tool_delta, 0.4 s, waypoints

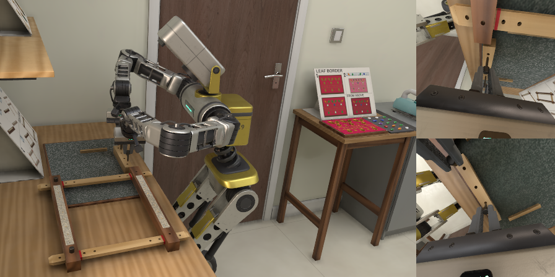R -284 694 1546, 0 100 -6, -99 -1 -12, 12. L -240 692 1448, -14 85 51, -96 0 -27, 12. Base. Camera 798, 4 39 92, 100 -9 0

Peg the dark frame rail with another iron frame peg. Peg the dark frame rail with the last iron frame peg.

R552486497500499500488 L629460418500499500488 B500500500
